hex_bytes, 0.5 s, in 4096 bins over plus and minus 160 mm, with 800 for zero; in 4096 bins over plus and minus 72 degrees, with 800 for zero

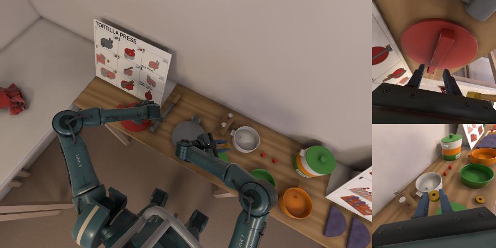R 184 807 218, 86 47 20, 23 0 -97, 25. L -246 876 404, -59 74 32, -47 0 -88, 46. Base. Camera 923, 2 93 37, 100 -2 0

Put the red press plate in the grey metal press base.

800800800800800800FFF8B17F28B880380580C93D800800800
